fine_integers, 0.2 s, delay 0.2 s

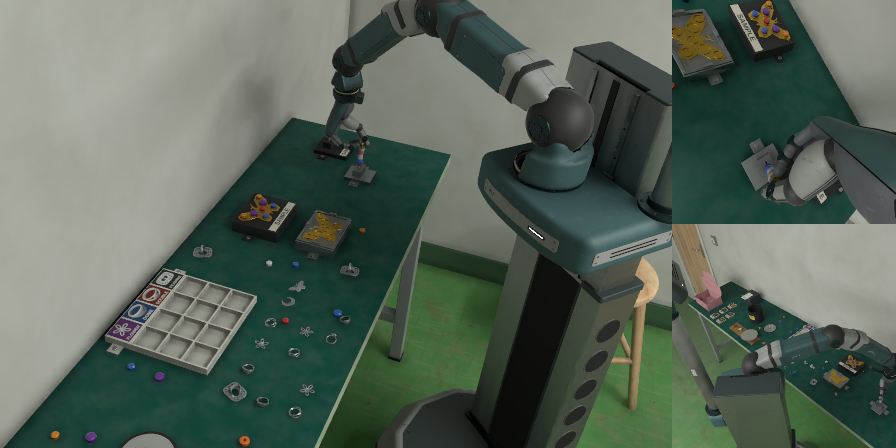R 131 -577 89, -53 29 -80, 70 -37 -60, 6, tips 15 17 126, 20 37 110, 5 38 107. Base. Camera 965 846 1083, -39 -70 -60, -89 45 6
13058,-57667,8924,-21838,-13142,4371,567,1472,1652,12557,1972,3686,10976,522,3752,10708,0,0,0

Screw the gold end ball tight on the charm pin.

12441,-58417,8876,-24575,-4681,1560,147,1224,2154,12457,1964,3609,10951,521,3970,10723,-1,0,-1
